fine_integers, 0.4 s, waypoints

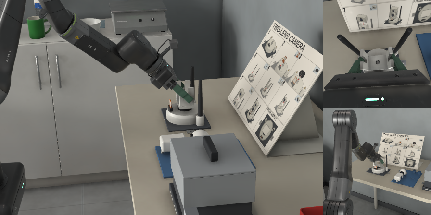R 675 185 85, 68 4 -73, 5 -100 0, 70. Camera 493 -1344 698, 6 92 -39, 100 -8 -3
67492,18454,8542,-28996,-721,-11484,6955

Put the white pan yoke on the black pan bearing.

67492,18514,8285,-28970,-713,-11476,6006
